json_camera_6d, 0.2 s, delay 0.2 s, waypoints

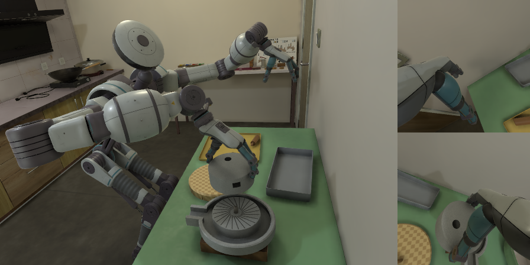R 105 111 880, 11 89 44, 83 16 -54, 119, tips 23 -24 146, 30 139 148, 6 137 150. L 406 -268 1353, 10 90 42, -95 -4 31, 119, tips 22 14 152, 30 -130 154, 6 -130 154. Camera 678, -10 -90 -42
{"right": {"position": [0.105, 0.111, 0.880], "rotation": [0.548, -0.418, 0.724, 0.829, 0.161, -0.535], "gripper": 0.119, "thumb": [0.023, -0.024, 0.146], "index": [0.030, 0.139, 0.148], "middle": [0.006, 0.137, 0.150]}, "left": {"position": [0.406, -0.268, 1.353], "rotation": [-0.293, 0.433, -0.852, -0.951, -0.036, 0.308], "gripper": 0.119, "thumb": [0.022, 0.014, 0.152], "index": [0.030, -0.130, 0.154], "middle": [0.006, -0.130, 0.154]}}

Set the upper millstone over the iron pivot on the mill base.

{"right": {"position": [0.103, 0.136, 0.815], "rotation": [0.757, -0.348, 0.552, 0.644, 0.258, -0.720], "gripper": 0.119, "thumb": [0.022, 0.000, 0.152], "index": [0.029, 0.119, 0.155], "middle": [0.006, 0.129, 0.152]}, "left": {"position": [0.405, -0.269, 1.353], "rotation": [-0.297, 0.433, -0.851, -0.949, -0.037, 0.313], "gripper": 0.119, "thumb": [0.022, 0.014, 0.152], "index": [0.030, -0.130, 0.154], "middle": [0.006, -0.130, 0.154]}}
